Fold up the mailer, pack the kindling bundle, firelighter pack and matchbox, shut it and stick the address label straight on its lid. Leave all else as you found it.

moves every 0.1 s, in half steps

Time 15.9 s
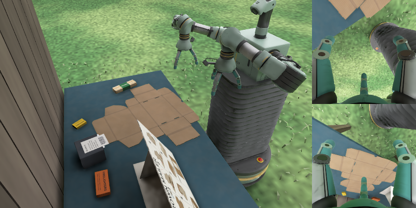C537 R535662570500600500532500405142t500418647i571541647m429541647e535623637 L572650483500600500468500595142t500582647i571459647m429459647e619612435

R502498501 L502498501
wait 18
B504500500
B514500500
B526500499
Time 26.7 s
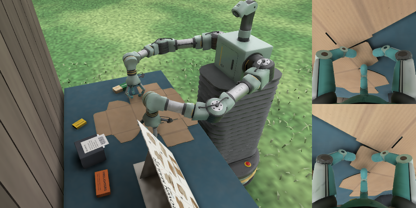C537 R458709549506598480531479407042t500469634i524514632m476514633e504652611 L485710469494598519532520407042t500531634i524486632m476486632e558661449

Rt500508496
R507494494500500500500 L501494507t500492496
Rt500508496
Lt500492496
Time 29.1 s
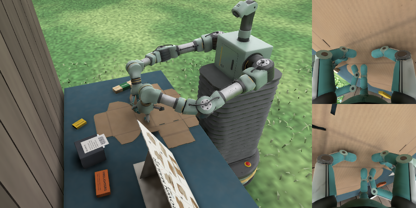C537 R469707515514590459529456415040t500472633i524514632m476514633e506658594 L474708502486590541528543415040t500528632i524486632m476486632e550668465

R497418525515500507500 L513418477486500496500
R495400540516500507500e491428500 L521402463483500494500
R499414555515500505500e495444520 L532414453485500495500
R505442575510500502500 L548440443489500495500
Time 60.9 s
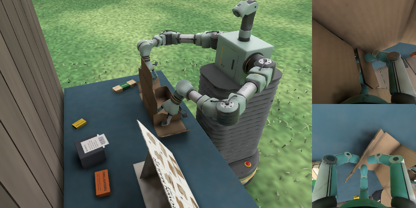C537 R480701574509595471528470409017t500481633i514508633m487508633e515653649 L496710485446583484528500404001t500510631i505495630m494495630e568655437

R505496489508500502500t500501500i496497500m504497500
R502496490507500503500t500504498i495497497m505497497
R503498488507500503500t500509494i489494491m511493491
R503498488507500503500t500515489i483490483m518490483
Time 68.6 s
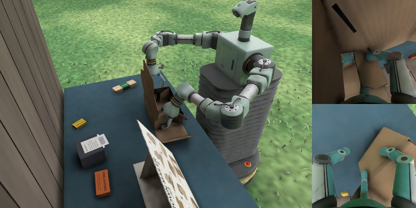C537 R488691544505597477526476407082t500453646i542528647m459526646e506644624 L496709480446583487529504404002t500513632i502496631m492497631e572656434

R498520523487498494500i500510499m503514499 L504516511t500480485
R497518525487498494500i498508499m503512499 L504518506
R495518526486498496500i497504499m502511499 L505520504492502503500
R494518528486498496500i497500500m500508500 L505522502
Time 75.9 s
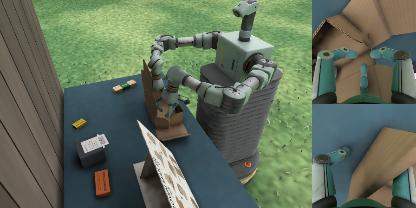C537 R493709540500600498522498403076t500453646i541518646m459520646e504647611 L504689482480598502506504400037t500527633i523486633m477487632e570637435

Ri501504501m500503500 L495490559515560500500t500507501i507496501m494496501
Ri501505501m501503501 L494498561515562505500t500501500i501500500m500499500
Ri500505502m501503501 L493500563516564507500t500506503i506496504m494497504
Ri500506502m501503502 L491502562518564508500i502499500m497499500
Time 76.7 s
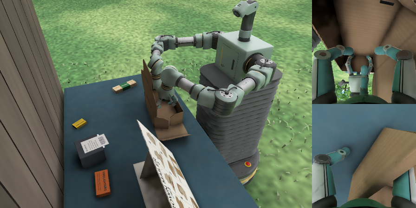C537 R493709541500600498522498403078t500453646i541523646m459524647e504647611 L501690505488593535435519426059t500537640i533481640m467481639e564643441

L494518541507530503500t500506506i506496508m494496508
L494520532505520502500t500503502i501499502m499499502
L495524526504510502500t500505504i506497506m493496506
Ri501504501 L496526523502506501500t500501500i501500500m500500501
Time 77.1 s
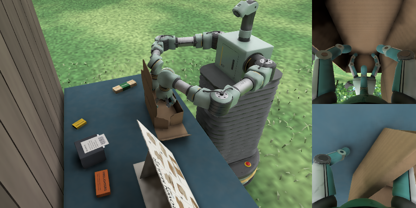C537 R493709541500600498522498403078t500453646i540524647m459524646e504647611 L500694511491592539426521436071t500543645i537478645m462478645e560646444

Rm500501501 L497526521t500507502i506497503m494497503
L496526518t500502501i502499501m499499501
L496526518t500508502i507496502m493496502
Ri501503502 L496526518
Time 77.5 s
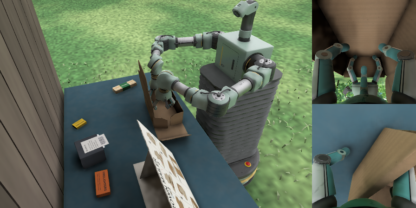C537 R493709541500600498522498403079t500453646i541524646m459524646e504647611 L499699514491591539426521436081t500549647i542476646m458476647e559650446

L498518514t500505500m495497500
hold
Rm499501501
hold
Rm499500501
hold
Ri502502501
L500500500
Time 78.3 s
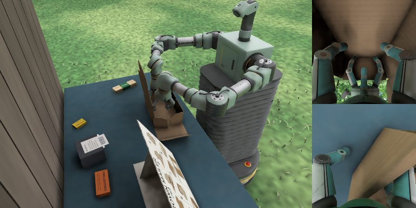C537 R493709541500600498522498403078t500453646i541524646m459524646e504647611 L499701516491591539426521436088t500552646i545474647m454474646e558651448

hold
hold
Ri502502502 L496510523
L492522542500498500500
L491526549
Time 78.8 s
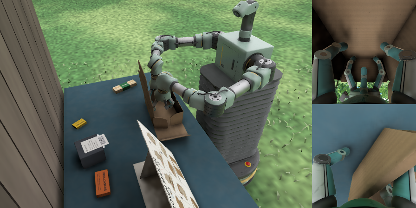C537 R492709541501600498522498402079t500453646i541525647m460525646e504647611 L498703519491591540426521436087t500552646i545474647m456474647e557652450

R504520502t500498500i504502502m497501502 L491524538
R504518500 L495524526
R504510500m496500501 L499522513m497499500
R505480504508498502500i504501501m495500501 L502520505i501500500
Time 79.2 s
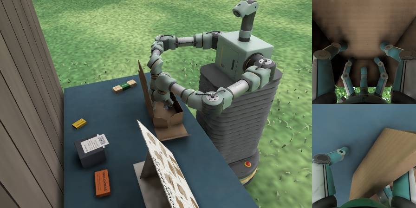C537 R493708541501600497522497403080t500451646i541525647m459525647e504647612 L497706523490591540426520436087t500552646i545473646m456474647e555655452

R502442505m495500501 Lm497499500
R498404504504498502500i503500499
R499386502i500499499m498498500 Lm499500500
R501402503i499498499m500497499 Lt500502501m501500500
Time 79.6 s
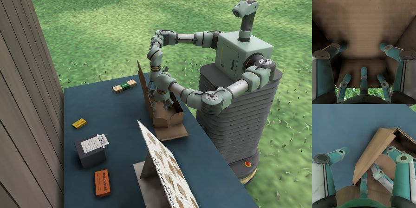C537 R492693542500600499523499403085t500451646i544526647m454525648e504638611 L497706523491592539426520435088t500551646i545472646m454474647e555654453

R500428504i498499499m502499499 Li502502502
R498456514m503500499 Lt500502501i502503502
R495474524 Lt500503501m499499500
R494486522
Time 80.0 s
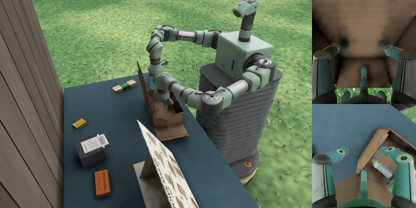C537 R492685544500600500523500403082t500451646i543525647m457525647e505631613 L497706523491592539426520435087t500551646i545473646m456475647e554654453

Lt500503501m498499500
Li503503502
Lt500503501m497498500
hold
L502520505
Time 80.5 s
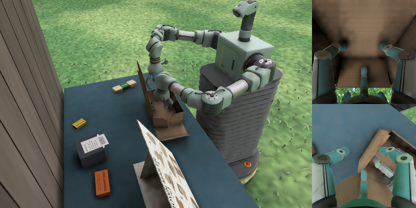C537 R492685545500600500523500403082t500451646i543525646m457525647e505631614 L497706523491592538426520435086t500552647i544473647m456475647e554654453

Lm496497500
R501500503 Lt500504500i504503501
hold
Lm495497500
R499498502 Lm495496500
Li504504500
Lt500504500m494496500
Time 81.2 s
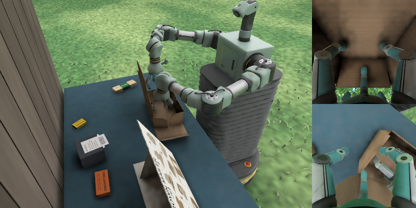C537 R492685545500600500523500403082t500451646i543525646m457525647e505631614 L497706523491592538427520435087t500552647i545473647m456475647e554654453

Li505504500
Lt500505500m494496500
hold
R500506500 L502518505
R500520500500498500500 L502516505m494495500
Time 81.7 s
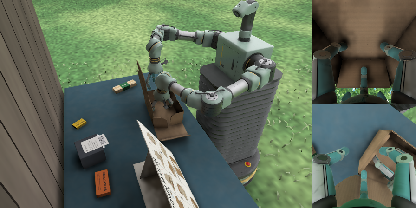C537 R492685545500600500523500403082t500451646i543525646m457525647e505631614 L497706523491592538427520435087t500552646i545473646m456475647e554654453

R498524499 L502508505i505504501
R498516499 L499498506502500501500m493495500
R499514502 L497490512
R501518503 L496490518i505503501
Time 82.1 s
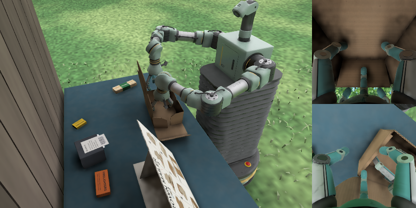C537 R491687545500600499524499403082t500451646i544524646m459524646e505632614 L497706523491592538427520435090t500556647i547475647m456474647e554654453

R502528505i498500501 L497490521t500500501i500502500m497499499
R502540505m498502501 Lt500491500i488504499m507505499
R501546507 Lt500483499i478508497m515510497
Ri497501502 L498496508t500498500i499497500m494496500
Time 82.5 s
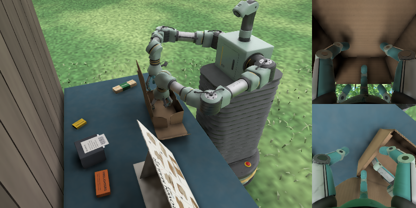C537 R491688545500600497524497403082t500451646i544525645m458524645e505634615 L497704525490592539427520435073t500549647i539479646m465480646e553654455

Rm498502502 Lm488492500
Lt500508500m484490501
Ri498499503 Lm484490500
Ri497499503m498501503 Lm483491500
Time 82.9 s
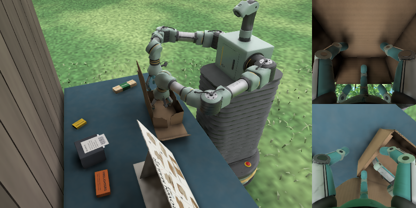C537 R491688545501600496524496403082t500451646i544525645m458524645e505634616 L497705525490592539427520435082t500552647i545475647m463478647e553654455

Ri497499504 L499496497t500502500i502498500m481489499
L505494480m480489498
Ri496500504m497502503 L506490472m480489497
L505488480m485492497
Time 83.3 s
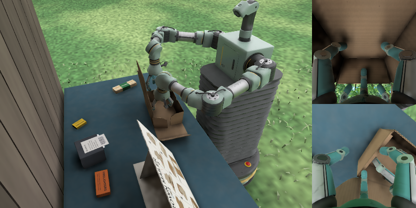C537 R491688545501600496524496403083t500451646i543526646m458525646e505634616 L497704522490591539427520435096t500554647i546473647m447469646e555654452

Ri496498503 L502468490490500498500m494497498
L498432499478500494500m506504501
L496412505470500493500m510506502
L497422507475500493500m510506502
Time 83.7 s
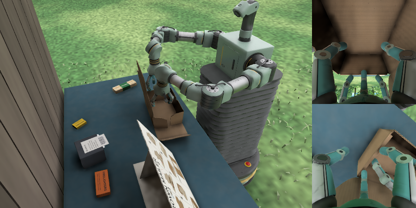C537 R491688545501600496524495403082t500451646i543526647m458525647e505634616 L498695521492595530427515433097t500554647i546473647m446469646e552643455

Ri497497502m496501502 L497448512483500494500m507504501
Rm496500502 L496470518
Ri497496502 L494486522496500498500
L495496515
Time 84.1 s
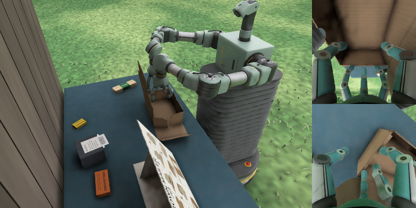C537 R491688545501600496524496403082t500451646i543526647m458525647e505634616 L497688524495597522427512432092t500554647i546473647m453473647e549635461

Rm496500501 L496508509
Ri496496501 L498520504
Rm495500501 L499530502
L500534500
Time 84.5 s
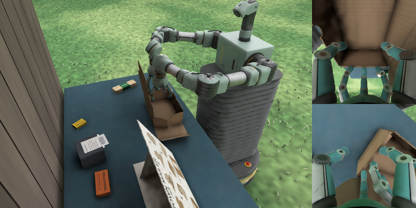C537 R491688545501600496524496403082t500451646i543525647m458524646e505634616 L497690525495597522427512432092t500554647i546473647m453473647e549637462

L498528499
hold
Rm496502502
Rm497503502 L499516502
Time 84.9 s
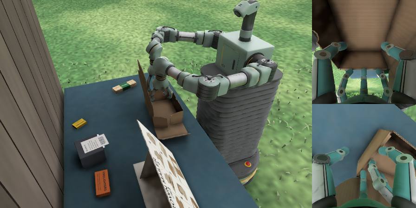C537 R492688545501600496524496403081t500451646i542523646m457523646e505634615 L497692525494597524427512432094t500554647i546473647m450471646e549639461

Ri497499502 Lm504503502
Rm497504502
R498522504t500498500i499500503m495505502 L500500500t500503500i503498500m502502502
R499488502508502502500i499501503m495506502 L502476496
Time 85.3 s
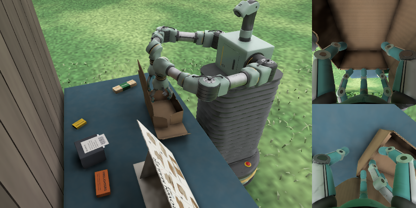C537 R492688545501600497524497403082t500451646i542524646m457523646e505634615 L497692524494597525427512433094t500555647i547473647m451471646e549639461

R502468501i500500502 L502460490t500501500i501499500m503503502
R503462499i500499501m494504501 L506452483496502500500m502502501
R510462498i501500499m501499499 L514460474m500500499
R511474496i502501498m503497498 L518468466t500490499i489507499m510506498
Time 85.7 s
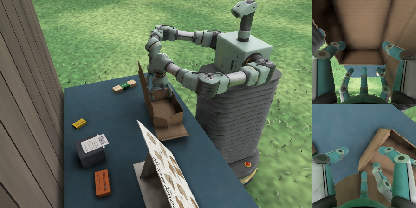C537 R491683545500600499523499403087t500450646i542524648m452528648e505629614 L497686522495597522427511433094t500556647i548472647m453473648e550633459

R507482494t500502500i500500498m502498498 L513474462t500497500i498502500m501500499
R503488493m503498499 L509478460t500496500i496502500m503501500
R503490488497490501500t500503500i496498499m503498500 L509482456t500498500i497502500m504502500
R507494479490476502500t500510499i488493498m512493499 L514484451t500488499i484509498m516509498
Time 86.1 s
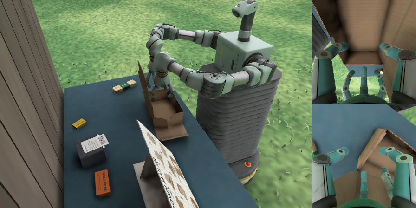C537 R492681544500600500525500403083t500451646i542524646m456525646e506628613 L499682514495597522427511433084t500550647i543475647m457475647e554631454

R509498471482460505500t500503500i498499500m504497500 L516486446t500496500i495503500m505503500
R511502466480450506500t500511499i488493498m513493498 L518490447t500500501i502499500m498499500
R512504464477444507500t500497501i504502501m498501501 L516494446t500502501i505497501m495497501
R512506464477442507500 L513496447
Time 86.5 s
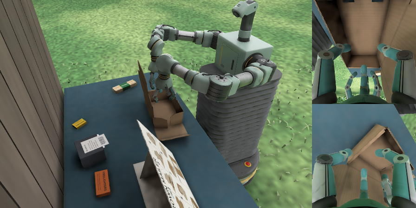C537 R493681537498599488551490415062t500460646i533519645m466520646e505631614 L501680505495597522427511433074t500546647i539478647m462478647e559630448

R510506463475442506500t500497499i504503500m497502500 L513496447
R510506463475444506500i501501499 L515496448
R510506463474444508500t500504499i496498499m504498499 L515496448t500497499i496502499m504502499
R510506463476444509500t500513498i484491496m516491496 L516494446t500489498i486508497m514508497
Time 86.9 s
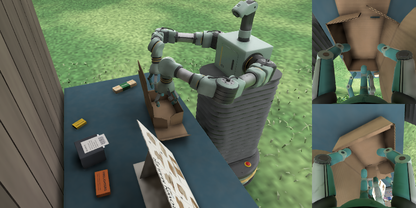C537 R495683530502596473578482441069t500457645i537521645m463521646e505636615 L503680495495597522427511433073t500545647i539477647m462478647e564630442

R510510463477446507500t500505499i494497499m505497499 L518496438502492496500t500496498i497502499m503502499
R510520463480448506500t500511497i487492496m513492496 L520500423502478495500t500489498i487507497m512507497
R510528469482460505500t500493500i509505501m491505501 L521504415504464491500t500502497i503498497m496498497
R508536477489476504500 L522510413508452488500t500499499i499501499m501501499
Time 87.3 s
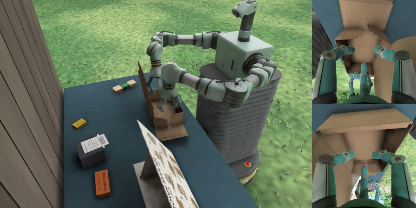C537 R497686523508592462594480471046t500467643i526515643m474515643e504642614 L506680482495597523435514425051t500535644i528483644m472484644e571630435

R506538487 L522512418509444484500t500493497i492505496m508505496
R504538491m495503500 L521512420509440484500t500500496i502499495m498499495
R503540493 L521512420509440484500t500500495m498498495
R503540493 L521512420509440484500t500503495i505497495m495497495
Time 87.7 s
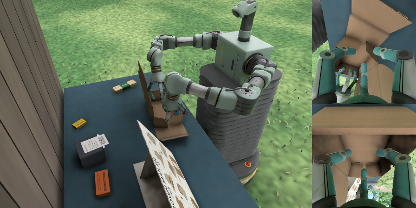C537 R497693520509591460595480476068t500458644i536521645m464521645e504647613 L510682466495596527468524409051t500535640i528484639m472484639e580634428

R504540495 L521514421509440484500t500499495i501500495m499499495
R504538495 L521514421507440484500t500499497
R502534495 L519512430507446485500t500499498
R502530495 L518510442506456487500t500498500i498501499m502501499
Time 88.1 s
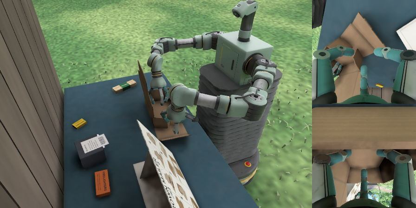C537 R498701519509591460595480476068t500458644i536521645m463521645e504652612 L513685452494595531506531405052t500535636i529484634m471483634e587636424

R503522499 L512514459506468492500t500494500i490505495m510506495
R502516501 L508522477504480495500t500499500i498501499m502501499
R501518503 L504546491503490499500t500498499i498501499m502501499
R501522503 L503576499504496502500t500493494i492505496m508505496
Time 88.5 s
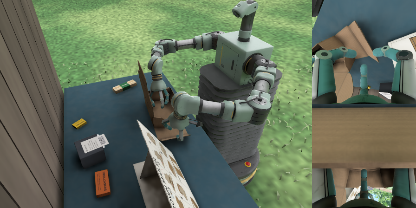C537 R498705518509591460595480475068t500458644i536521645m463521645e505655611 L515690446493594533522534408043t500532635i525486632m475485632e590640422

R502522501 L502582505504500502500t500497497i498501500m502501500
R502514501 L500556509m501501501
L499522513t500499501i501499502m498499502
Rt500499501 L497502516498500499500t500493498i494504497m506504497
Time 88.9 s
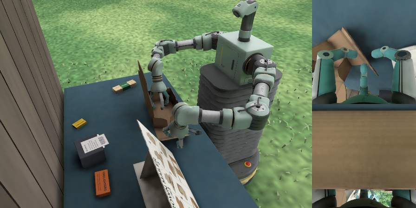C537 R498707518509591460595480475068t500459644i536522644m463521645e505656611 L515701447492594535521535409036t500528632i522487632m478487632e590646422

Rt500498501i501499501 L496496518496500498500t500497500i498501500m502501500
L496496518494500499500t500495501i497502501m503502501
L498496514494500499500i498501502m502501502
L499496513494500499500t500497501i497502501m503502501
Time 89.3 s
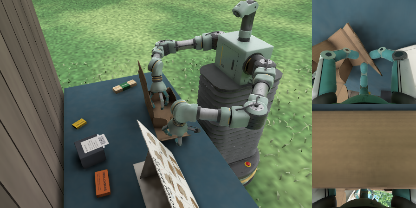C537 R498707518509591461595480475068t500459644i536522644m463521645e505656611 L514701450493595532522533408027t500522633i518489632m481489632e589646422

Rt500497501 L499496513494500499500t500496500i496502500m504502500
L499496513492500498500t500495499i496502500m504502500
Ri502498501 L499496513492500498500i496502500m504502500
L499496513493500497500t500496499i496502500m504502500
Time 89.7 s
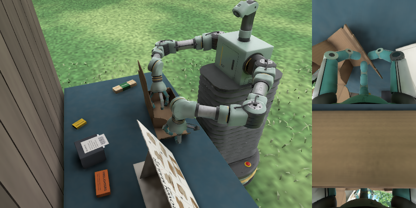C537 R498707518509591461595480475068t500459644i536522644m463521645e505656611 L514701451493596527522528407017t500517633i514492633m486492633e587645423

Rt500496501 L499498511493500497500t500501500i496503500m504502500
L498498510492500498500i496503500m504503500
L498496508494500499500i496503500m504503500
L499496506i495502500m504503500
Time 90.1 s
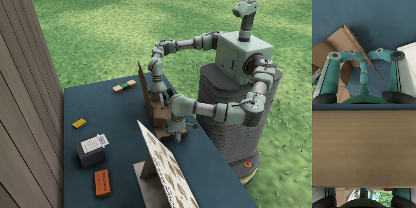C537 R498707518509591461595480475068t500458645i536522644m463521645e505656611 L514701453495597523522524405011t500518633i510495633m490495633e586644424

Rt500496501i502498501 L500496504498500499500i495502500m505502500
L501498503i495502500m505502500
Lt500497499i498501498m502501498
Rt500496501 Lt500491495i491505491m509505491
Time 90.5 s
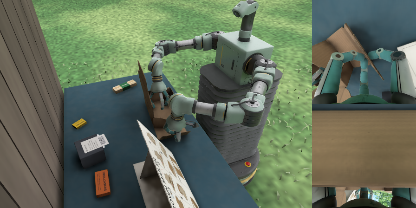C537 R498707518509591461595480475068t500458645i536521645m463521645e505656611 L513701453495597522522523405006t500518633i507497634m493497634e585644424

Ri503498501 Lt500485490i483510482m517509482
Rt500495501 Lt500481486i477513475m523512475
Ri503498502 L500498504t500483487i479512477m521512477
Lt500483488i478513477m522512478
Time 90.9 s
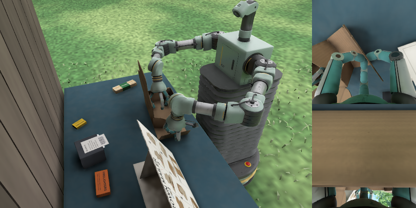C537 R498707518509591460595480475068t500458645i536521645m463521645e505656611 L513701453495597523522523405002t500514631i505497631m494497631e585644424

Lt500483488
hold
Ri504499501 Lm522513477
hold
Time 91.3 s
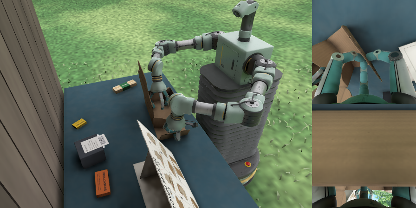C537 R498707518509591461595480476068t500458645i536521645m463521645e505656611 L513701454495597523522524405001t500513631i505496631m494496631e585644424

hold
hold
hold
Ri505499500 L501498498
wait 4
Ri505499501
R501512503t500495501 L500492500
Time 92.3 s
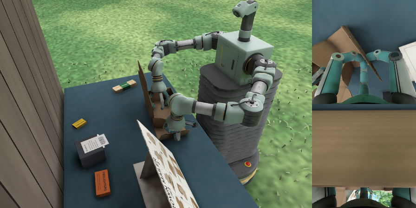C537 R498707518509591460595480475068t500458645i536521645m463521645e505656611 L513701454495597523522524405001t500513631i505496631m494496631e585644424

R501516503 L499484506494500499500
R501520503 L498474514490500498500
R501524503 L496470518488500497500
R501526503 L494466522486500496500
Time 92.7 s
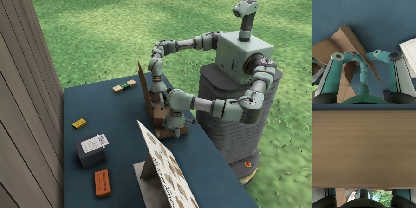C537 R498707518508591460595481475068t500458645i536522644m463521645e505656611 L513698456496598519522520405000t500512631i505497632m494497631e583641425

Rt500494501i506499501 L493462530482500496500
Ri506498502 L491458540477500496500
R504526502 L490460546472500494500i478513476
Ri506497502 L487462551468500492500
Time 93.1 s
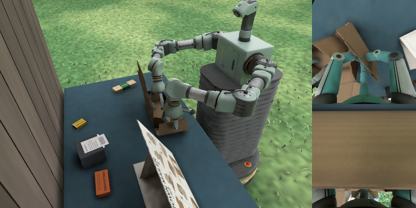C537 R497707518508592461595481475068t500459644i536523644m463521645e505656611 L512692461498600507523507403000t500512631i505497632m495497632e577635430

L488462556470500493500
L486464560474500495500
Rt500493502i506496503 L487468562480500495500
R504534502 L488474556486500496500t500484487m522512475
